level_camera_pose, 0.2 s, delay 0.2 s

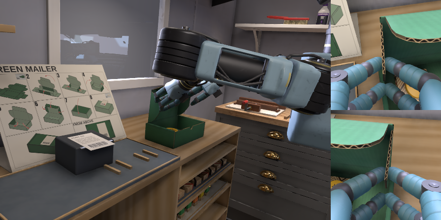R 127 191 1084, -65 67 36, 48 0 88, 0, tips 19 -5 131, 19 8 131, -19 4 130, -19 -6 130. L 2 191 929, -50 67 55, 74 0 67, 0, tips 19 4 130, 19 -10 130, -19 -6 130, -19 5 130. Base. Camera 1226, 2 22 97, 100 -8 0
R532548521435567536548500588000t500500500i500500500m500500500r500500500 L501548482450567555574500567000t500500500i500500500m500500500r500500500 B500500500

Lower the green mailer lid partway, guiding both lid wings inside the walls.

R534551516435564541554500584000t500516492i500475486m500477486r500522487 L506551481444564553568500573000t500486492i500524487m500522486r500478486
